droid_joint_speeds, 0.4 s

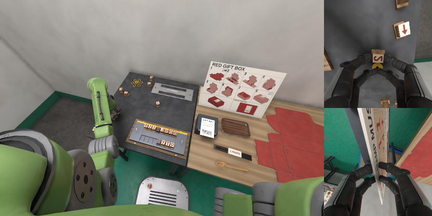R joints 101 -5 93 49 114 153 4, -17 -672 1117, -10 -36 -93, 98 14 -16, 0, tips 18 -7 146, 18 7 146, -18 7 146, -18 -6 146. L joints 25 1 47 63 57 -143 -74, 488 384 859, 0 0 -100, 28 96 0, 18, tips 18 17 146, 18 -17 146, -18 -6 142, -18 6 141. Torso joints 706. Base. Head 8 55. Camera 103 8 1542, 57 8 -82, 14 -99 0

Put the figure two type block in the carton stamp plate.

[0.00, 0.00, 0.00, 0.00, 0.00, 0.00, 0.00, 1.00, 0.000, 0.000, 0.000, 0.000, 0.000, 0.000, 0.000, 0.000, 0.000, 0.000, 0.000, 0.000, -0.21, -0.38, 0.81, -0.29, 0.37, -0.32, 1.06, 0.97, 0.000, 0.000, 0.000, 0.000, 0.000, 0.000, 0.000, 0.000, 0.000, 0.000, 0.000, 0.000, 0.000, 0.000, 0.000, 0.000, 0.00, 0.00]
